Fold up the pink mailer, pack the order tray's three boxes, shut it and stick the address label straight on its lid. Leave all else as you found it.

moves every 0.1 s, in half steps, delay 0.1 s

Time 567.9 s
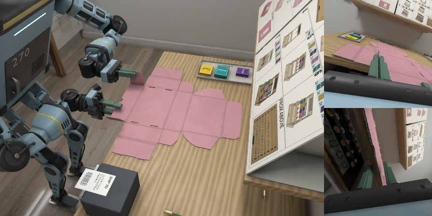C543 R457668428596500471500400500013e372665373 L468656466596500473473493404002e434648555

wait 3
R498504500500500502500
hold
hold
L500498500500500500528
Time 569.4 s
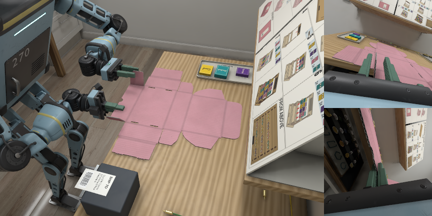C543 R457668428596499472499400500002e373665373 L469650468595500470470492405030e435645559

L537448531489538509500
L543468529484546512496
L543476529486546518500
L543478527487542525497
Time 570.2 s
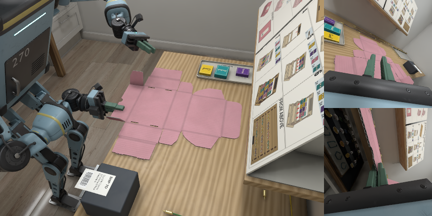C543 R457667428597502475501400498002e372665372 L488637482558517421435451442008e425611593

R494466501513484506500 L549496524485530555500
R494460501517482508500 L549500524485528559511
R494456501519482508500 L550500522484526561500e537450476
R494456501519480506500 L550504522486526563500e542466467
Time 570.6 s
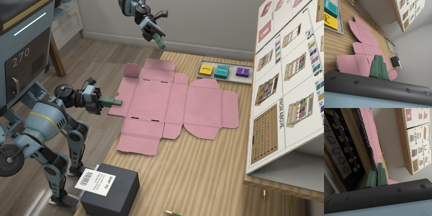C543 R455658429599510489509401486002e371661364 L499637487532526409455419461012e430601591

R494456503519480506500e503470458 L546508522490524565488e550482456
R494458501517480508500 L540508521492522566500e551490448
R494462501515482508500 L532514522492522567505
R494470501513486506500 L517524522494520568500
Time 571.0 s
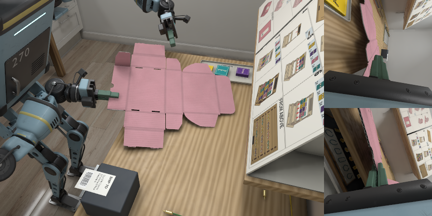C543 R453650429599516505517405476002e372654356 L507639492502527404494404472011e441598580

R496478501510490503500 L503532525498522566495
R498484502506494501500 L488534517500518550500
R500492500504496500500 L476530497499508524500
L475522489
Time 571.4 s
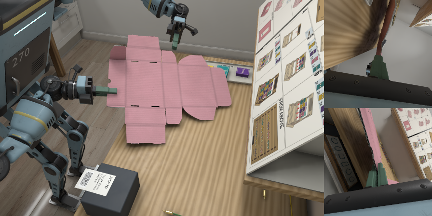C543 R453647429598517510519406473002e371652353 L505645494485525404520406473000e447602571

L485510494
hold
hold
hold
L493504473
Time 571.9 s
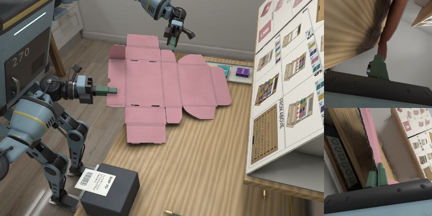C543 R453647429598517510519406472002e371652353 L503646493485524404520406473000e446603572

L488506448500500500514
L491498444e512494483
L497488455500500500531
L502480464
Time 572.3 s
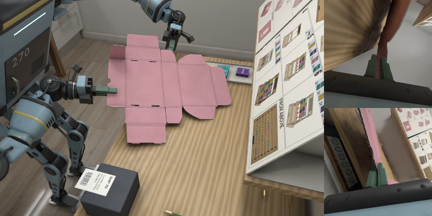C543 R453647429598517510519406472002e371652353 L502646484485525404520406473021e448602569

L506476467500500500525
L506482465
L505490460500500500510
L503498456
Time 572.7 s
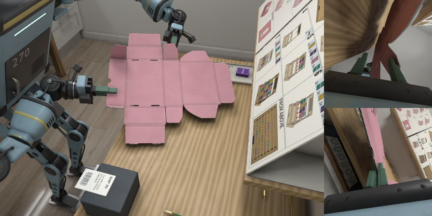C543 R453647429598517509519406472002e371653353 L503642476485525404520406473058e450601565

R500500502 L503504458500500500497
L503508458
L501514460500500500486
L499520462
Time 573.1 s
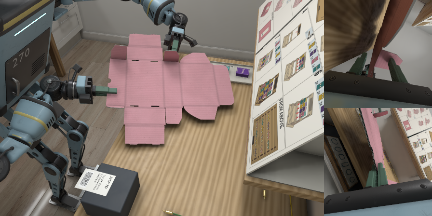C543 R453647429598517509519406472002e371653353 L504643467485524404520406473049e453603559

L498524466500500500476
L501520478
L499514490500500500472
L498506498494498499500
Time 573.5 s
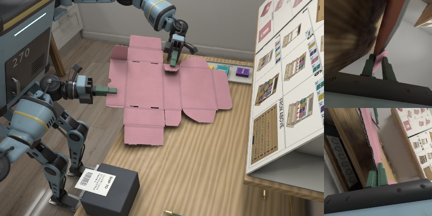C543 R453647429598517509519406472002e372652353 L503648461485524404520406473013e454605555

L498504500490498499500
hold
L500500500498500500500
hold
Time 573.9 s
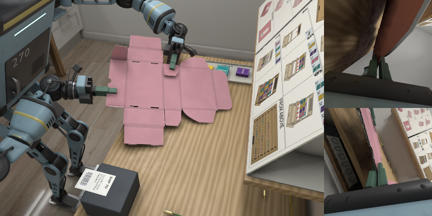C543 R453647429598517509519406473002e372652353 L503648461486520403519405477007e453608556

hold
R502498500500496514500 L500494498500504486500e502492496
R502496498499492526500 L500490496500510470500
R502500496496494532500 L501492488497514461500
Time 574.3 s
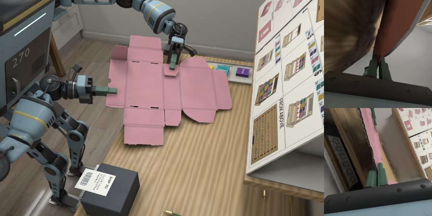C543 R453647429597524511526407473002e374649352 L503647461485521403512403477007e454606555

R500510498494496532500 L502502484493518459500
R500512500492498531500 L502504482491520459500
R500514502492500531500 L500506482491520459500
R500516502492500531500 L498508482491518459500
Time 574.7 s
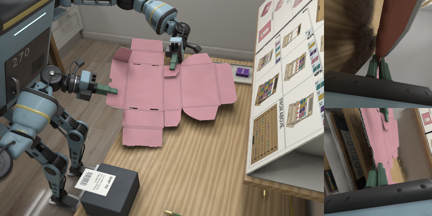C543 R453649429589545511546414478002e381645353 L504648458479522405481404482007e455610549

R500516500492502529500 L496508481489518456500
R500514500494502530500 L494508481489518456500
R502514500494502532500 L494506483489518456500e505506474
R502514500494502532500 L492506483487516458500e503506478
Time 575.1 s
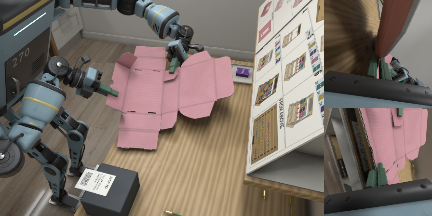C543 R452652429577564507564425482002e389643356 L503649455474523406450413493007e456612543

R502516502494504530500 L492508485487516458500
R502516502496504530500 L490510485485516456500
R502516502496504530500 L488512484485516456500
R502514500498504530500 L488510486485516458500
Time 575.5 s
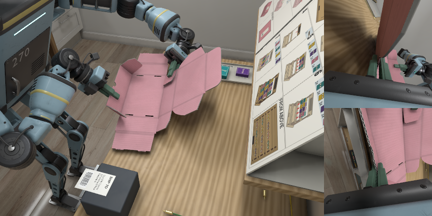C543 R452655429561580502578441482002e395640361 L502651452470523407426433508007e456615540

R502516502498504530500 L488510486485516458500
R502516502498506530500e530480516 L488512486485514462500
R502516502498506530500e533468510 L487514488486514466500
R502516500500506530500e530464506 L492516487489512476500
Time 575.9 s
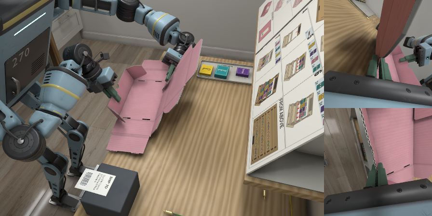C543 R452659429542591497589459479002e401637365 L500653449467522408412458522007e455618537

R502518500501506528500e525466507 L496516485489512489500
R502518500501506528500e525468509 L498518486491512495500
R502516500501506528500e523470509 L498516488492510497500
R500510502500502518500e513480506 L497510492496506498500
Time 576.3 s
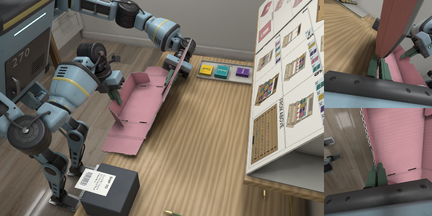C543 R453662429522598496594478473003e406630366 L499657447461518410411468532007e455622527

L497506494
R500512500
hold
R500512500500498504540
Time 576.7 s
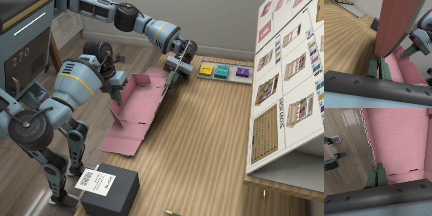C543 R453662429517598496594482472002e407628366 L499657446460517410411469534007e455622525

R500512500500498504540
R502506498500500502539
hold
R502498500
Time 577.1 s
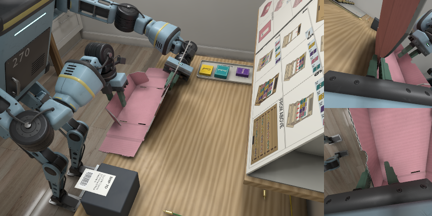C543 R453663429515599496595484472050e407629366 L499657446460517410411469534007e455622525

hold
R498496502
R473484507e503478488
R450464510e509452477
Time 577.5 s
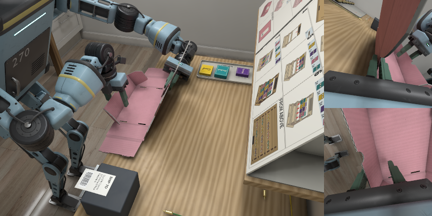C543 R451662430515599496595484472050e407627366 L499657446460517410411468534007e455622525

R458430499e514412465
R480406479504498500496e508386455
R512422449518498500500e474420432
R538458424532498502491e441480420
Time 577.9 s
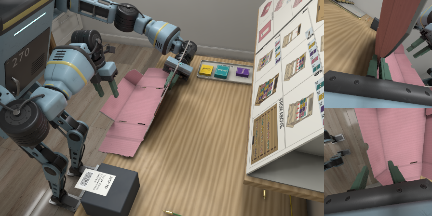C543 R446646425516599501595485472050e407609356 L499657446460517410411468534007e455622525

R556484404540498501500e425512420
R565496395542496499486
R567502395542496499500
R569504398542498499485 L500500500498500498500
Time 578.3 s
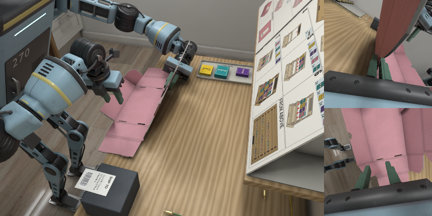C543 R459644404515594531596495471036e392612341 L499657446460517410411468534007e455622525

R574516404535502494500
R583530412526504487477
R590540422514508482500
R589546432509510479500
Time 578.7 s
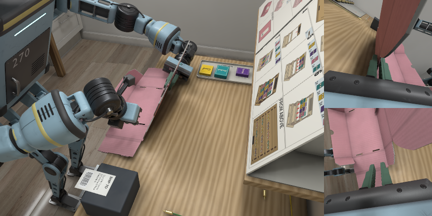C543 R474648387520585549595495469000e390618342 L499657446460517410411469534007e455622525

R557532461e514508516
R522512489
hold
hold
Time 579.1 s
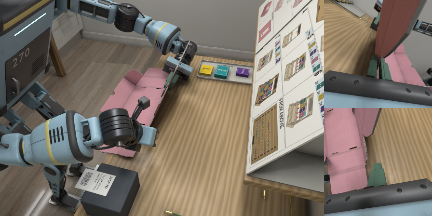C543 R484653380528581551593489465000e392618344 L499657446460517410411469534007e455622525

hold
hold
R506524529500504498500
R505542555500506498500
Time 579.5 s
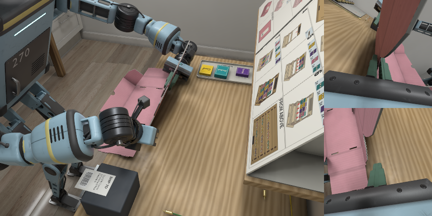C543 R485655382530581550593488464000e392620344 L499657446460517410411469534007e455622525

R485526555
R465492536
R452480532
R452480544498500502500
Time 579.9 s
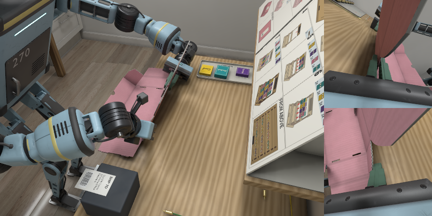C543 R480657390531581550592488462000e388622342 L499657446459517410411469534007e455622525

R467484556491500505500 L502504498
R482492562483500506500e525482511 L502508498
R497498560475498509500 L502510500
R506504553469500510500 L502510500
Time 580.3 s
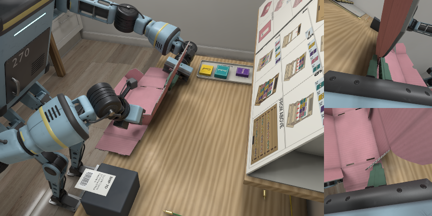C543 R474654403527588539592487464000e392619344 L498658446459517410412469535007e454623523

R514508548466500512500 L502510500
R518504536466500512500 L500508498
R501468506475500503500 L500506498
R477434473485502492500
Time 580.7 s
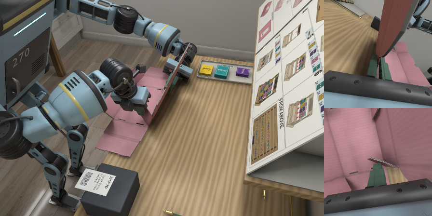C543 R476655411521596519593486467000e404614353 L499660446460517410411469534007e454624523

R466444447481504473500
R469478442471506458500
R471500444466506447500
R471506444464508445500
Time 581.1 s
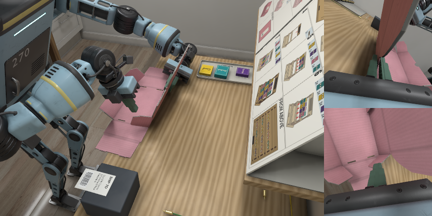C543 R469646399548587498583453469000e393611342 L498660446460517410411469534007e454624523

R468508448464508447500 L502500500
R465508453466506449500e441520469
R450516466471504454500e441526475
R432526481479504459500e440536479
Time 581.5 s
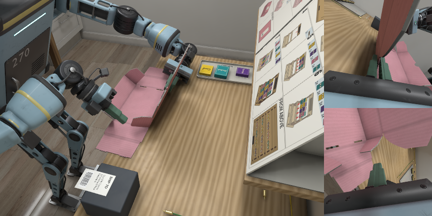C543 R462647389574564479561423479000e379616335 L499660446460517410411469534007e454624522

R412538497484502466500
R408538507489500472500
R441524507494500483500
R480508502
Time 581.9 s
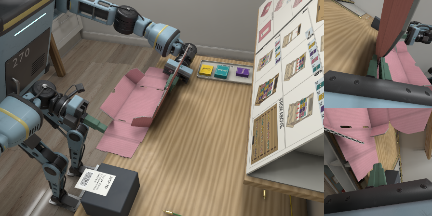C543 R443655389586542473540409487000e368625332 L499660446460517410411469534007e454624523

hold
hold
R502500500
hold
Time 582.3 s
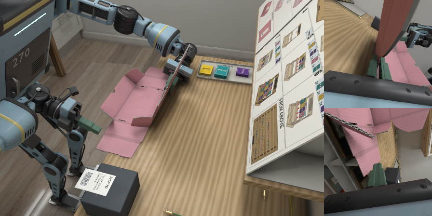C543 R443655389587542473540409487000e368625332 L499660446460517410411469534007e454624523

R496506501497502492500
R485516504491502477500
R475526507488502464500
R471528508487502458500e483548520
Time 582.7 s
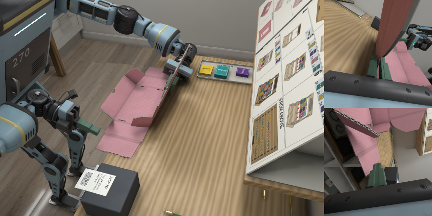C543 R441658390591527469526404492000e365631334 L499660446460517410411469534007e454624523

R473534509485502458500e491546523
R477542507485502460500
R490550503490502470500
R508552497496500485500
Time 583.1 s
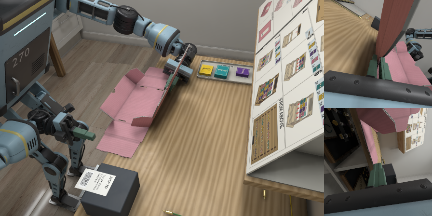C543 R436669391594497467497400501000e364641340 L499660446460517410411469534007e454624522

R530540490
R546520484
R542486485e519484494
R521446493e512472483
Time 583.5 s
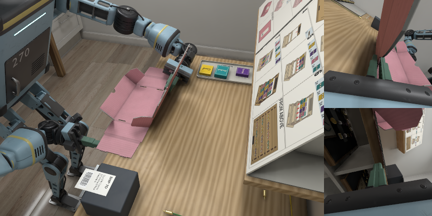C543 R444671389594496467496400501000e366641341 L499660446460517410411469534007e454624522

R512432503512494499500e499466478
R518444514535482496500e491464475
R525460525551474492500e492470481
R524468535558478491500e497486492
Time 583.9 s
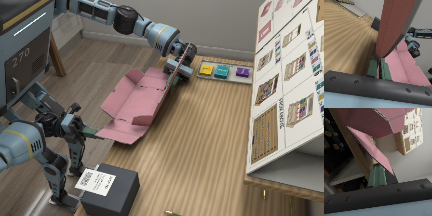C543 R447659391597500477495402479000e365634336 L499660446460516410411469534007e454624523

R516472546558486489500e509506507
R509482556560492489500e519526523
R507488557562496489500e522538531
R505490555564500490500e520540535
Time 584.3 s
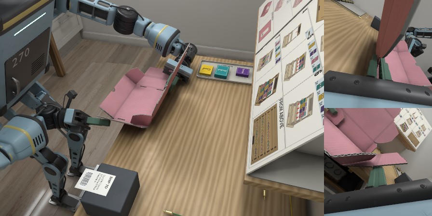C543 R450655403599500484489426433000e368639340 L498660446459516410412469535007e454624522

R511488538549500492500e517528528 L500500500499500494500
R525488511523500495500e517506512 L498500498496502485500
R537488494 L496504500494506481500
R542484489 L492500501495510479500
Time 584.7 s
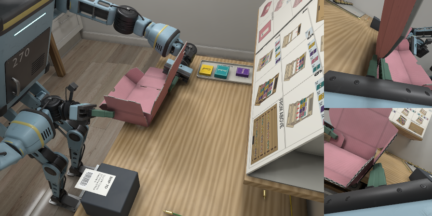C543 R455652406599500483487439422000e372641344 L498660446459517410410477537007e454624523

R540486487 L488500501495510479500
R540488487 L488500501493510479500
R542492487494500501500 L484500502491514479500
R546494486488500502500 L482500502490516481500
